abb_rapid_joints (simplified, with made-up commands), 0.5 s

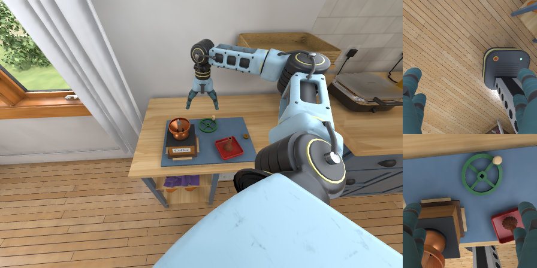R joints 112 75 -112 92 -84 89 -27, 466 -434 971, 0 1 -100, -73 -68 0, 112, tips 19 -66 131, 19 66 131, -19 66 131, -19 -66 131. L joints -55 84 76 128 -79 109 -56, 328 373 1045, 0 0 -100, 0 -100 0, 112, tips 19 66 131, 19 -66 131, -19 -66 131, -19 66 131. Torso joints 681. Base. Head -46 50. Camera 106 -56 1378, 45 -46 -76, -72 -70 0
T_ROB_R: MoveAbsJ [111.6,74.5,-111.9,91.8,-83.9,88.8,-26.9], v10, fine, tool0;
T_ROB_R: g_MoveTo 111.7;
T_ROB_R: Set_thumb [18.6,-66.4,131.2];
T_ROB_R: Set_index [18.6,66.2,131.2];
T_ROB_R: Set_middle [-18.6,66.2,131.2];
T_ROB_R: Set_ring [-18.6,-66.4,130.8];
T_ROB_L: MoveAbsJ [-55.2,84.1,76.4,127.9,-79.3,108.6,-55.8], v10, fine, tool0;
T_ROB_L: g_MoveTo 111.7;
T_ROB_L: Set_thumb [18.6,66.1,131.1];
T_ROB_L: Set_index [18.6,-66.1,131.0];
T_ROB_L: Set_middle [-18.6,-66.1,131.0];
T_ROB_L: Set_ring [-18.6,66.1,131.0];
Set_torso [681.4];
Set_base [0.0,0.0,0.0];
Set_head [-45.8,49.7];

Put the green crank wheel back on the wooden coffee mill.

T_ROB_R: MoveAbsJ [98.8,73.5,-116.7,82.1,-84.6,72.2,-20.4], v300, fine, tool0;
T_ROB_R: Set_index [18.6,66.7,131.0];
T_ROB_R: Set_middle [-18.6,66.7,130.8];
T_ROB_R: Set_ring [-18.6,-66.3,130.8];
Set_base [-0.1,0.0,0.0];
